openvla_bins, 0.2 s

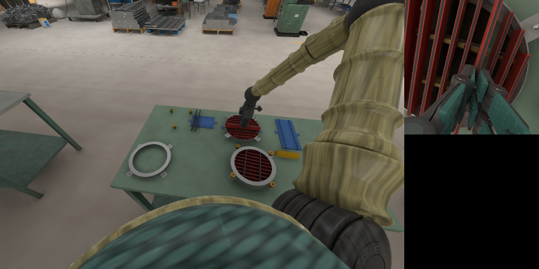R 272 -64 976, 0 65 76, -15 75 -65, 5. Base. Camera 776, 0 -65 -76

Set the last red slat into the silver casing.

128 128 129 128 128 128 0 128 128 128
